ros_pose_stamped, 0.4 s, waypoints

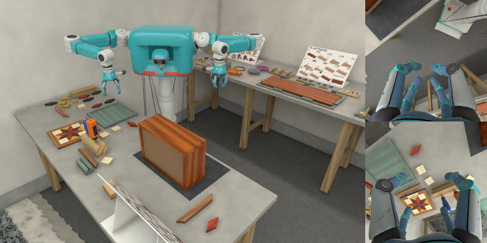R 380 -245 307, -2 0 -100, 94 -35 -1, 97, tips 0 -55 123, 55 0 123, 0 55 123, -55 0 123. L 332 391 354, 0 1 -100, -41 -91 -1, 30, tips 0 22 123, 22 0 123, 0 -22 123, -22 0 123. Base. Camera 1735 420 967, -84 -14 -52, -16 99 -2
right_pose: {position: {x: 0.3800, y: -0.2445, z: 0.3066}, orientation: {x: -0.821, y: -0.570, z: 0.007, w: 0.003}}
right_gripper: {position: 0.0969}
right_thumb: {thumb_x: 0.0000, thumb_y: -0.0550, thumb_z: 0.1231}
right_index: {index_x: 0.0547, index_y: 0.0000, index_z: 0.1227}
right_middle: {middle_x: 0.0000, middle_y: 0.0553, middle_z: 0.1231}
right_ring: {ring_x: -0.0546, ring_y: 0.0000, ring_z: 0.1232}
left_pose: {position: {x: 0.3318, y: 0.3912, z: 0.3544}, orientation: {x: -0.978, y: 0.208, z: -0.001, w: 0.004}}
left_gripper: {position: 0.0300}
left_thumb: {thumb_x: 0.0000, thumb_y: 0.0218, thumb_z: 0.1233}
left_index: {index_x: 0.0215, index_y: 0.0000, index_z: 0.1234}
left_middle: {middle_x: 0.0000, middle_y: -0.0216, middle_z: 0.1233}
left_ring: {ring_x: -0.0215, ring_y: 0.0000, ring_z: 0.1234}
base: {forward: 0.0000, left: 0.0000, turn_left: 0.000}

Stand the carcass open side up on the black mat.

right_pose: {position: {x: 0.3798, y: -0.2460, z: 0.3064}, orientation: {x: -0.821, y: -0.570, z: 0.007, w: 0.003}}
right_gripper: {position: 0.0966}
right_thumb: {thumb_x: 0.0000, thumb_y: -0.0554, thumb_z: 0.1231}
right_index: {index_x: 0.0553, index_y: 0.0000, index_z: 0.1227}
right_ring: {ring_x: -0.0545, ring_y: 0.0000, ring_z: 0.1233}
left_pose: {position: {x: 0.3329, y: 0.3903, z: 0.3542}, orientation: {x: -0.978, y: 0.210, z: -0.002, w: 0.004}}
left_index: {index_x: 0.0216, index_y: 0.0000, index_z: 0.1234}
left_middle: {middle_x: 0.0000, middle_y: -0.0217, middle_z: 0.1233}
left_ring: {ring_x: -0.0216, ring_y: 0.0000, ring_z: 0.1234}
base: {forward: 0.0011, left: 0.0081, turn_left: -0.199}
